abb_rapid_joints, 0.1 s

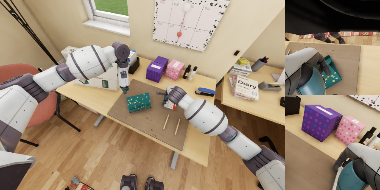R joints 48 37 -53 111 11 -75 72, 656 -103 35, 4 13 -99, 98 -20 1, 50, tips 22 10 153, 22 106 155, 9 54 93. L joints 77 44 -65 102 82 -99 -102, 635 208 156, 34 16 -93, 85 38 37, 33, tips 24 -21 139, 23 -95 140, 8 -54 93. Torso joints 497. Base. Head 8 55. Camera 177 10 719, 57 8 -82, 14 -99 0
T_ROB_R: MoveAbsJ [48.1,37.1,-53.2,111.3,11.5,-75.5,71.5], vmax, fine, tool0;
T_ROB_R: g_MoveTo 49.9;
T_ROB_R: Set_thumb [21.9,9.8,152.9];
T_ROB_R: Set_index [21.6,106.1,154.6];
T_ROB_R: Set_middle [8.8,54.1,93.1];
T_ROB_L: MoveAbsJ [77.2,44.3,-64.9,102.1,81.9,-98.8,-102.5], vmax, fine, tool0;
T_ROB_L: g_MoveTo 33.3;
T_ROB_L: Set_thumb [23.6,-20.8,138.5];
T_ROB_L: Set_index [23.4,-95.1,139.8];
T_ROB_L: Set_middle [8.4,-54.1,92.8];
Set_torso [496.8];
Set_base [0.0,0.0,0.0];
Set_head [8.1,54.6];

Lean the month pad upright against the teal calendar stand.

T_ROB_R: MoveAbsJ [48.2,40.9,-53.5,112.2,16.3,-69.1,65.6], vmax, fine, tool0;
T_ROB_R: g_MoveTo 49.6;
T_ROB_R: Set_thumb [21.6,9.7,152.9];
T_ROB_R: Set_index [21.7,106.2,154.6];
T_ROB_R: Set_middle [8.7,54.1,93.2];
T_ROB_L: g_MoveTo 33.0;
T_ROB_L: Set_thumb [23.5,-21.0,137.7];
T_ROB_L: Set_index [23.2,-95.2,139.8];
T_ROB_L: Set_middle [8.4,-53.3,93.3];
